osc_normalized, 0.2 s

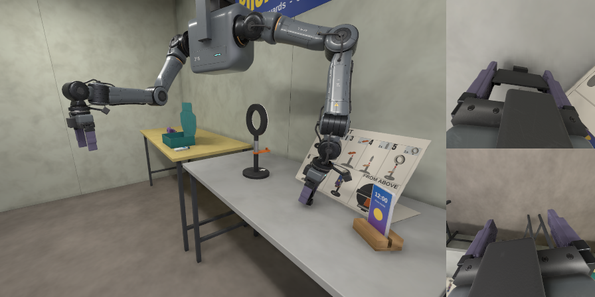R 610 -198 242, 0 0 -100, 0 -100 0, 94. L 137 522 35, -2 -29 -96, -100 6 0, 83. Base. Camera 893 710 417, -76 -60 -25, -61 79 -3

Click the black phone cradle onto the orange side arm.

[0.000, 0.000, 0.000, 0.000, 0.000, 0.000, -1.00, 0.000, 0.001, -0.002, 0.000, 0.000, 0.000, -0.54, 0.000, 0.000, 0.000]
